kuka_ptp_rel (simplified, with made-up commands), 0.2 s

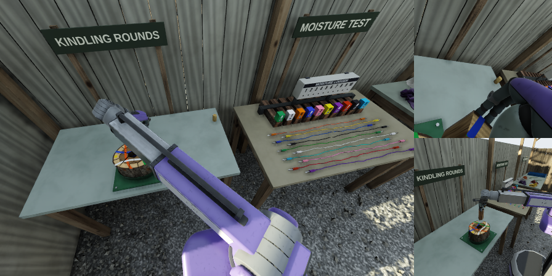R joints -39 96 200 -37 -93 84, 664 354 267, 1 -1 -100, 67 -74 1, 30, tips 14 24 121, 23 69 123, 5 68 123, -8 28 64, -17 31 56. Torso joints 699. Base. Head -12 50. Camera 32 157 874, 63 -14 -77, -21 -98 0

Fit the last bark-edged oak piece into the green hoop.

PTP_REL {A1 0.01, A2 -0.72, A3 2.5, A4 0.35, A5 -0.18, A6 0.84}
GRIP(14.8)
